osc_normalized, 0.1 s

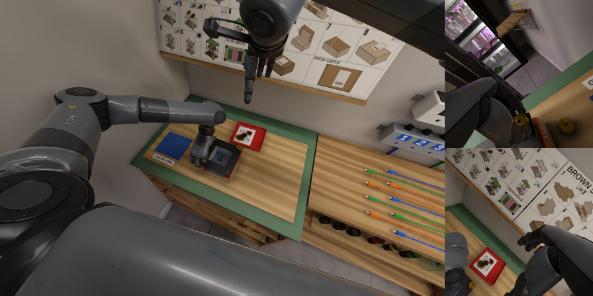R 504 48 454, 0 0 -100, 100 0 0, 96, tips 17 -13 122, 29 106 123, 6 107 125, -18 107 121. L 432 209 101, 0 -1 -100, 100 -9 0, 18, tips 20 -28 123, 25 -63 125, 6 -62 124, -14 -42 57. Base. Head 16 56. Camera 120 19 712, 54 15 -83, 28 -96 0

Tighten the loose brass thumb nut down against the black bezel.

[0.000, 0.000, 0.000, 0.000, 0.000, 0.000, -1.00, 0.000, 0.000, 0.000, 0.000, 0.000, 0.000, 0.000, 0.000, 0.000, 0.000, 0.000, 0.000, 0.001, 0.000, 0.004, -0.006, 0.010, -0.062, 0.97, -0.004, -0.012, -0.006, 0.000, 0.000, 0.000, 0.000, 0.000, 0.000, 0.000, 0.000, 0.000, 0.000, 0.000, 0.000, 0.000, 0.000]
